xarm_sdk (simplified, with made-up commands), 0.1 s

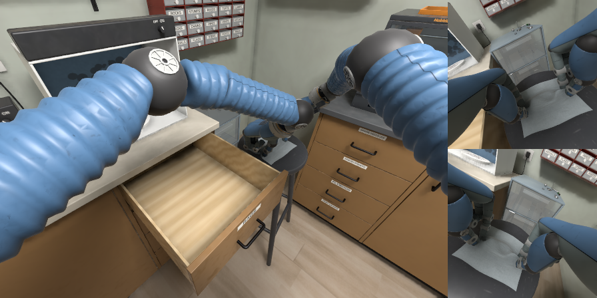R 871 -307 766, -11 10 -99, 73 68 -1, 0, tips 27 59 199, 31 83 200, 11 69 112, -19 65 100. L 757 -189 765, 10 -11 -99, -73 -68 0, 0, tips 27 -63 198, 29 -101 200, 11 -70 119, -19 -65 106. Camera 106 -6 1325, 77 -2 -64, -2 -100 0
right.set_servo_cartesian([870.5, -307.1, 765.5, -179.2, -8.2, 133.0])
right.set_gripper_position(0)
right.move_thumb(27.2, 58.8, 199.2)
right.move_index(30.6, 83.0, 200.1)
right.move_middle(11.1, 69.2, 112.2)
right.move_ring(-18.6, 64.8, 99.6)
left.set_servo_cartesian([756.8, -189.1, 765.4, 179.9, -8.6, -47.2])
left.set_gripper_position(0)
left.move_thumb(27.2, -63.3, 198.4)
left.move_index(28.8, -100.8, 199.8)
left.move_middle(10.8, -70.0, 119.4)
left.move_ring(-18.5, -64.7, 106.5)

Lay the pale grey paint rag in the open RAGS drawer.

right.set_servo_cartesian([869.5, -308.0, 761.5, -179.3, -8.2, 132.9])
right.move_thumb(28.8, 85.7, 190.2)
right.move_index(34.4, 60.5, 191.6)
right.move_middle(11.1, 69.2, 107.2)
right.move_ring(-18.6, 65.8, 96.2)
left.set_servo_cartesian([756.8, -188.0, 761.3, 180.1, -8.4, -47.1])
left.move_thumb(28.2, -79.3, 192.4)
left.move_index(30.8, -84.8, 195.8)
left.move_middle(10.8, -69.0, 114.4)
left.move_ring(-18.5, -64.7, 101.5)
